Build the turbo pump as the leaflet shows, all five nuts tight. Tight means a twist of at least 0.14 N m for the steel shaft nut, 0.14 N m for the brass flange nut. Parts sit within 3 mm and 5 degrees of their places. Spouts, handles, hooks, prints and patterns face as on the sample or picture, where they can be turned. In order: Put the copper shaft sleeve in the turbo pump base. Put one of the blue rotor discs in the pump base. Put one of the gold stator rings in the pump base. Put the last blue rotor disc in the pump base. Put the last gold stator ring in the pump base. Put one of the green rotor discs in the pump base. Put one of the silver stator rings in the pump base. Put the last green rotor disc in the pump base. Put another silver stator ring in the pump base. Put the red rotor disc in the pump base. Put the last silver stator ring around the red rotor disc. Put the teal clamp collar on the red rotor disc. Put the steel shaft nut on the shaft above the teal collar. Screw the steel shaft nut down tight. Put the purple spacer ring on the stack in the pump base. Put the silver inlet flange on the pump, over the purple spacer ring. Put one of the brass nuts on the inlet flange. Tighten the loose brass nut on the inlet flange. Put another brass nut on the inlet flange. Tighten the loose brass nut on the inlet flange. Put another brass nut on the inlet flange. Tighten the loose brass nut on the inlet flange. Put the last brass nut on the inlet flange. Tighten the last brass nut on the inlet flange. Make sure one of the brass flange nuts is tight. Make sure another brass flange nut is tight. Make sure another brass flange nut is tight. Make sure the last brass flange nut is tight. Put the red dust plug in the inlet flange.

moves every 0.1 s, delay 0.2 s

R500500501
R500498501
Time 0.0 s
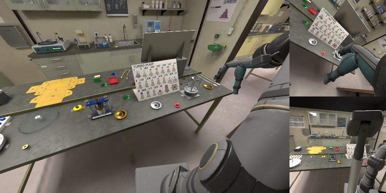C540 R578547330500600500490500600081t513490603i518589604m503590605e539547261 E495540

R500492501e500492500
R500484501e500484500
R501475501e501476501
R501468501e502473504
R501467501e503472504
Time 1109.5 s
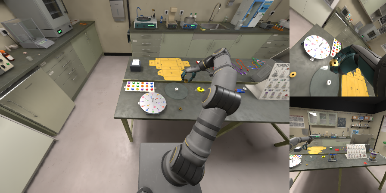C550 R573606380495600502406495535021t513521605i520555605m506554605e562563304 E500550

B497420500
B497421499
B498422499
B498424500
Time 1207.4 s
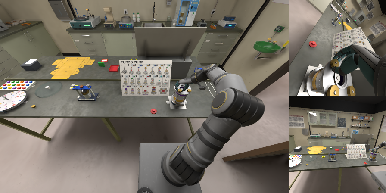C550 R564621371496600502409495542020t506523603i521554604m506556605e565555292 E500550

R500500501t501498500i500503500m500503500
Rt503492500i500508500m500505500
Rt506492501i499507501
Rt505495501i499504501
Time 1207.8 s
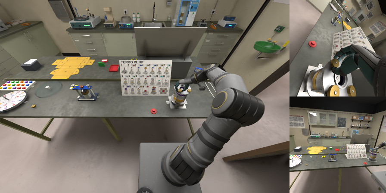C550 R564621371496600502410495543025t506521603i521557605m506559605e565555291 E500550

Rt503499501
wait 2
Rt501501500
hold
R501495501
R501487502499501500500
R508483508499504500500
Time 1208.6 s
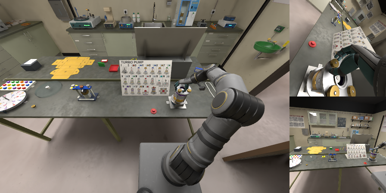C550 R564621371496600502410495543035t512515604i520563606m506563605e565555291 E500550

R520487519500508500500
R532493531500512501500
R540498540500515501500
R539502538500515500500
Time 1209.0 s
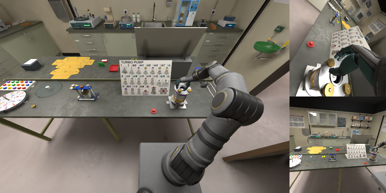C550 R566617373496600502411496546035t512516604i520563606m506563605e566555292 E500550

R530505530500512500500
R519509519
R509513510501504500500
R504514504
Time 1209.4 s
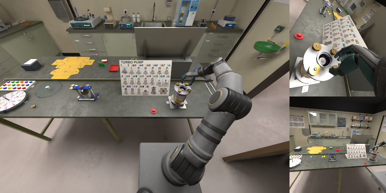C550 R578617385495600502420495559035t512516604i520563606m506563605e571564300 E500550

hold
hold
hold
hold
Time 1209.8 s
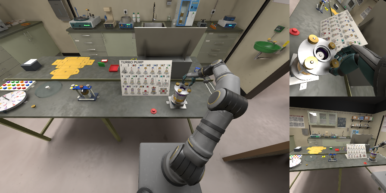C550 R581621388495600503422495562035t512516604i520563606m506563605e572566302 E500550

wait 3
Rm500500501
hold
R500499500500499500500
R500498500500498500500
R500497500500496500500
R500496500500494500500
R500496500500490500500
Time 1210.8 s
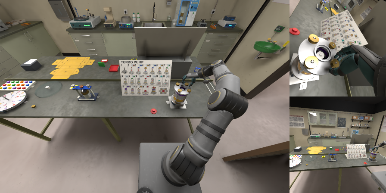C550 R581621388495600503421495562035t512516604i520563606m506563606e573567302 E500550

R500498500500484500500
R500500501500479500500
R500503501500477500500
R500504500500480500500
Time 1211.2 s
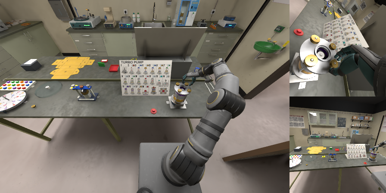C550 R581620388495600503416495553035t512516604i520563606m506563606e574569305 E500550

hold
hold
hold
R500500500
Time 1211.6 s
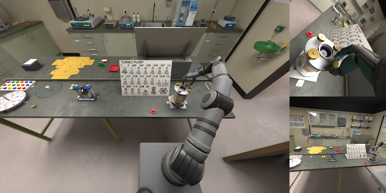C550 R581621388495600502406495533035t512516604i520563606m506563606e575579311 E500550

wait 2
R501499500t500503500i500496500m500496500
R501498501t500508500i500494500m500494500
Rt500510500i500494500m500494500
Rt500504500i500494500m500494500
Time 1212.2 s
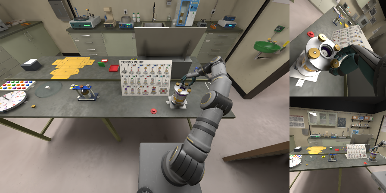C550 R581621388495600501405495532033t513516604i520562606m506562606e575580312 E500550

Ri499498499m500498499
R500500500500501500500t501511496i499494498m500495497
R500500500500507500500t502522493i498490497m499491496
R500499500500515500500t503527489i498488496m499489495
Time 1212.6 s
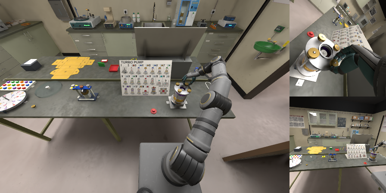C550 R581621388495600501405495532023t513521605i520556605m506556605e575580312 E500550

R500499500500521500500i498488496m499489495
R500499500500524500500t503528489i498486496m500486495
R500499501500525500500t504528488i498486495m500485494
R500499501500524500500m499485494
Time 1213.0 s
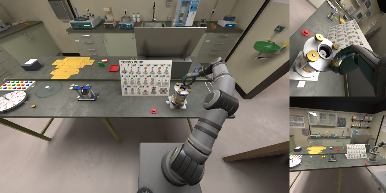C550 R581621388495600502411495546019t511524604i520555605m505556605e575574308 E500550

R501499501500517500500t508528488
R501499502m498484493
hold
hold
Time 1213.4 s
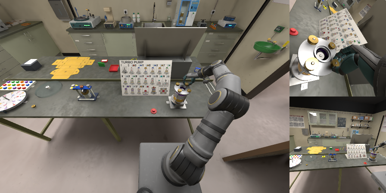C550 R581621388495600503425495566018t507524603i521553605m505556605e572566302 E500550

R501499502500508500500t511528488i497488496
R501499501500515500500
R501499501500520500500t512528488
R501499501500521500500
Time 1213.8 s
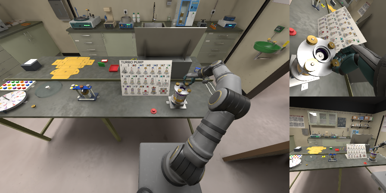C550 R581621388495600503428495569018t507524603i521553605m505556605e572565301 E500550

R502499502500516500500t514527489m499485493
Rt515526489
Rt516525490i497489496m499486494
Rm499488495
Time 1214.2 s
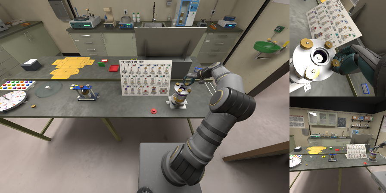C550 R581621388496600504443495582017t506524603i521553605m506555605e569560297 E500550

R500499500
Rt514524491m499490496
R499499500500503499500
R499499500500507499500
R499499500500511500500t515523490i496487495
R499499500500514500500t515523491
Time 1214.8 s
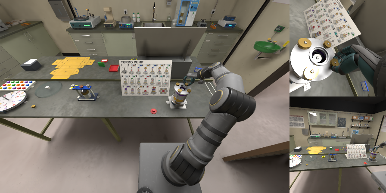C550 R581621388496600504444495583017t509524604i521554605m504553604e568559297 E500550

R499499500500512500500m500491497
R499499499500508500500t515525489i497486495m500491496
hold
hold
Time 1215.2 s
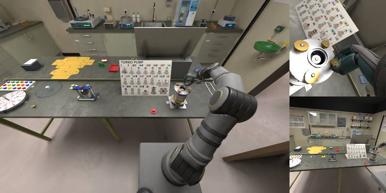C550 R581621388497600504455495589017t509524604i520555605m504553604e565557295 E500550

hold
R499499500500506500500t516526489m500490496
R499499500500510500500
R498499500500513500500i497485495
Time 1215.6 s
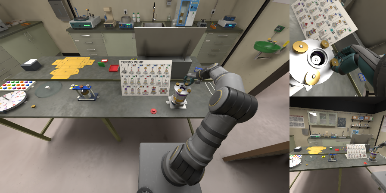C550 R581621388497600504457495590017t509525604i520555605m505553605e565557294 E500550

R498499500500514500500t516525489
Rt516524490i498486495
hold
R498499500500503500500t516523490m499491496
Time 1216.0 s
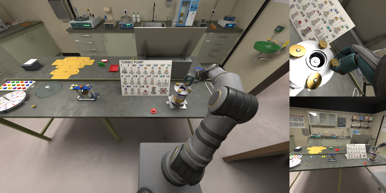C550 R581621388498600505469495595017t509525604i520555605m505553605e563555293 E500550

Rt515522491
R498499499
Rm500493497
hold
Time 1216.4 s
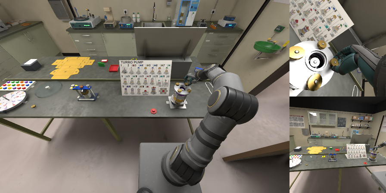C550 R581621388498600505472495596016t509525604i521555605m504552604e562554292 E500550

R498499500500504501500
R498499500500511501500
R497499500500517500500
R497499500500521500500i496485494
R497499500500518500500
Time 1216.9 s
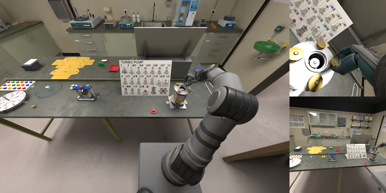C550 R581621388498600505478495597016t509525603i521555605m504552604e561554292 E500550

R498499500500512500500
Rt517521492i496486495
R498499500500503500500
hold
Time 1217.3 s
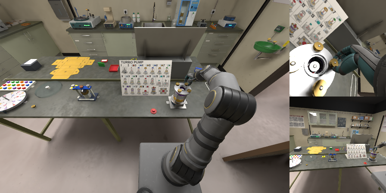C550 R581621388499600505495495600015t506526603i521554605m504552604e557552291 E500550

Rm501499500
Rt511515495i499489497m500499500
Rt504505499i500496499
R495499500t500499500i500501500m499500500
Rt501499500m500501500
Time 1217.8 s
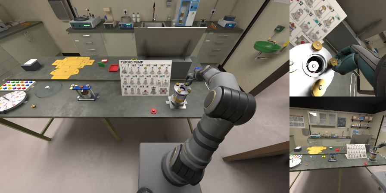C550 R582621388500600506497494600013t508526603i519555605m504549603e557552290 E500550

Rt502498500i500502500m500502500
Rt502498500i500502500m500503500
Rt503494500i500506500m500507500
Rt506490501i500508500m501513501
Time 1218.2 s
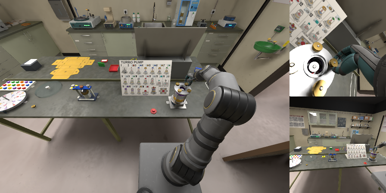C550 R581621388499600506497494600018t506523603i519557605m504551604e557552290 E500550

Rt507490501i500505500m501514501
Rt505494501m501508501
Rt501499501m501502501
Rt500501500i501500500
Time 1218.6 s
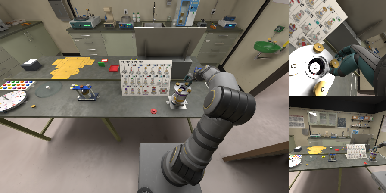C550 R581621388499600505497495600038t512514604i519564605m505564604e557552290 E500550

hold
Rt500501500
R500498500
R500489500
R500478500
R500471500
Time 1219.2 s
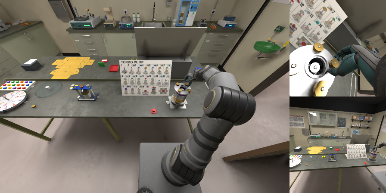C550 R581621388499600505497495600038t513514605i520564605m505565605e557552290 E500550

R500470500
R500479500
hold
hold
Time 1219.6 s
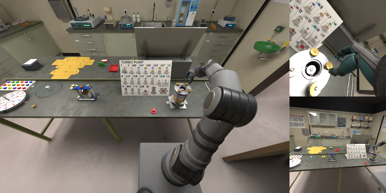C550 R581612388499600505497494600038t513514605i520564605m505565605e555551289 E500550

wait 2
Ri500502500
Rt500494501i499508502m500504501
Rt500486501i498514501m499512501
Rt500479499i498519499m499520500
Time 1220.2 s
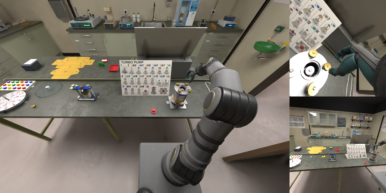C550 R581610388499600505497495600038t513514605i520564605m505565605e555550288 E500550

Rt500481498i498516498m498520499
Ri499511498
hold
hold
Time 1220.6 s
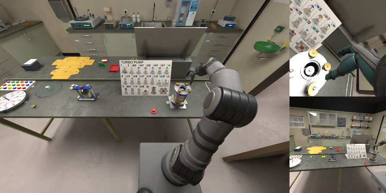C550 R581610388499600505497495600076t513495605i518584606m504583606e555550288 E500550

Rm500501500
R496495499500499500500t500510501i500495501m500494500
R487487497500496500500t500515501i500489501m500489500
R472481494500492500500t500515501i500489500m500488500
